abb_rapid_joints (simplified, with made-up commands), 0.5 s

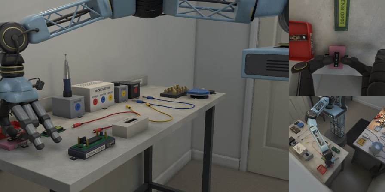R joints -20 81 62 61 112 -71 70, 673 622 21, 0 -1 -100, -100 -9 0, 21, tips 0 -23 158, 30 122 159, 0 21 160, -30 125 157. Torso joints 555. Base. Camera -66 1050 306, 57 -80 -21, -82 -58 1
MoveAbsJ [-20.2,80.6,61.9,61.1,112.4,-71.1,70.2], v10, fine, tool0;
g_MoveTo 20.8;
Set_thumb [0.0,-23.3,157.9];
Set_index [30.3,122.1,159.4];
Set_middle [0.0,20.8,160.1];
Set_ring [-30.3,124.5,157.0];
Set_torso [554.5];
Set_base [0.0,0.0,0.0];

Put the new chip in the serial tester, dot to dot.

MoveAbsJ [-20.2,80.5,61.9,61.2,112.3,-71.0,70.3], v10, fine, tool0;
g_MoveTo 9.2;
Set_thumb [0.0,-18.3,157.9];
Set_index [30.3,125.1,156.4];
Set_middle [0.0,14.1,160.2];
Set_ring [-30.3,124.4,157.4];
Set_base [0.2,0.0,0.0];
